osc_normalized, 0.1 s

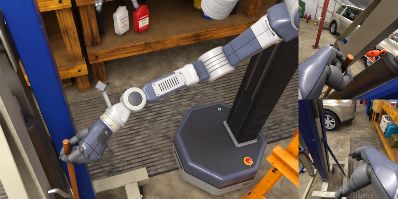R 513 -78 1151, 12 63 -76, 97 -25 -5, 96, tips 15 -12 123, 21 106 124, 4 106 125, -13 107 122, -28 104 102. L 760 295 992, 90 -11 -41, -22 -95 -21, 0, tips 18 -45 107, 19 -53 109, 6 -45 63, -10 -43 56, -22 -42 51. Camera 638 698 1658, -18 -60 -78, -96 28 0

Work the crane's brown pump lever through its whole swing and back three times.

[-0.004, 0.001, 0.001, 0.000, 0.000, 0.000, -1.00, 0.000, 0.000, 0.000, 0.000, 0.000, 0.000, 0.000, 0.000, 0.000, 0.000, 0.000, 0.000, 0.000, 0.000, 0.000, -0.119, 0.004, -0.019, -0.004, -0.093, -0.002, 1.00, 0.000, 0.000, 0.000, 0.000, 0.000, 0.000, 0.000, 0.000, 0.000, 0.000, 0.000, 0.000, 0.000, 0.000, 0.000]
